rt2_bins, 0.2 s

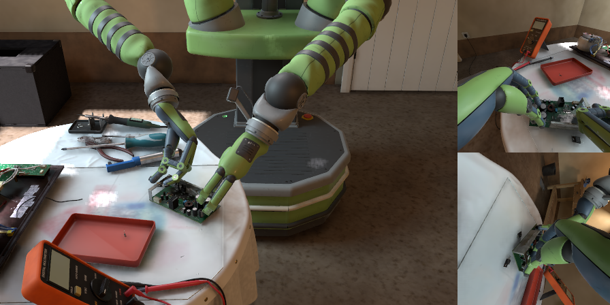R 790 -233 43, 67 -33 -67, 34 93 -11, 4, tips 17 27 146, 16 58 144, 6 34 81. L 842 -127 37, -11 -49 -87, -98 21 1, 27, tips 15 -19 148, 24 -58 144, 6 -64 142. Camera 1600 -34 604, -85 -6 -52, -6 100 -2

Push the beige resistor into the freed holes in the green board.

0 128 127 127 128 128 128 250 128 128 128 128 128 128 128 128 128 128 128 128 128 128 128 229 128 128 128 128 128 128 128 128 128
